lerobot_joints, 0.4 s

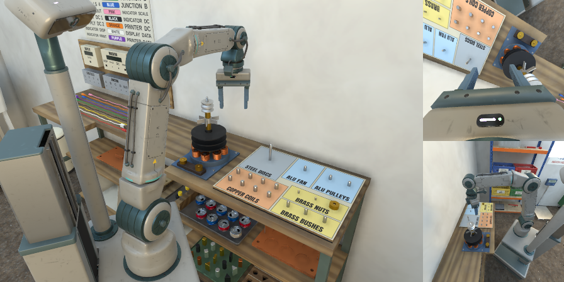R joints -40 10 -2 86 0 84 -27, 416 284 264, 0 -1 -100, -91 42 -1, 72. Torso joints 371. Base. Camera 78 -622 668, 23 84 -49, 96 -29 -4
{"j1.pos": -40.2, "j2.pos": 10.2, "j3.pos": -1.7, "j4.pos": 86.1, "j5.pos": -0.2, "j6.pos": 83.8, "j7.pos": -26.7, "grip.pos": 66, "t1.pos": 370.6, "forward.pos": 0.0, "left.pos": 0.0, "turn_left.pos": 0.0}

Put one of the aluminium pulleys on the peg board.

{"j1.pos": -47.7, "j2.pos": 13.8, "j3.pos": 2.8, "j4.pos": 75.9, "j5.pos": -0.6, "j6.pos": 90.6, "j7.pos": -12.9, "grip.pos": 66, "t1.pos": 370.6, "forward.pos": 0.0, "left.pos": 0.0, "turn_left.pos": 0.0}
